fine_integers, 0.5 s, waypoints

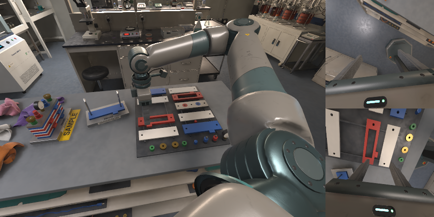R 496 -313 120, 1 -1 -100, -86 51 -1, 73. L 385 378 381, -1 -1 -100, 0 -100 1, 128. Base. Head -43 42. Camera 115 -57 577, 54 -51 -68, -69 -73 0
49616,-31306,11951,-15598,27238,-135,7334,38455,37762,38052,31351,13,-97,12800,0,0,0,-7559,7393

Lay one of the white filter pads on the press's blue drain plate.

44911,-32963,6499,-14738,27764,38,7334,38483,37755,38050,31371,13,-92,12800,5,4,5,-7539,7386
